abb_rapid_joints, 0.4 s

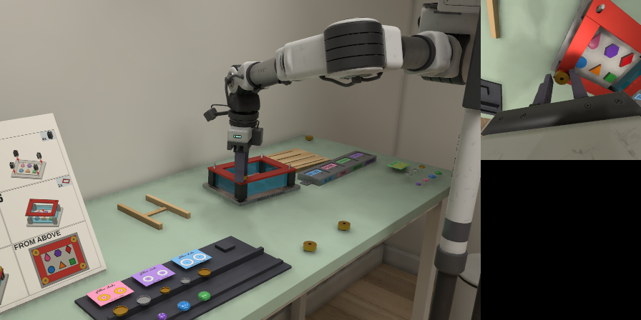R joints -92 98 105 117 91 73 126, 588 254 74, 0 1 -100, 50 -87 0, 33. Torso joints 684. Base. Camera -188 1127 499, 63 -71 -32, -74 -67 3
MoveAbsJ [-92.5,97.7,105.4,117.4,90.6,72.8,126.0], vmax, fine, tool0;
g_MoveTo 32.7;
Set_torso [684.1];
Set_base [0.0,0.0,0.0];

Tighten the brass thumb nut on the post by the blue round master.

MoveAbsJ [-92.7,97.5,105.0,117.5,90.5,73.1,70.5], vmax, fine, tool0;
g_MoveTo 32.5;
Set_torso [682.0];
Set_base [0.0,-0.1,0.0];
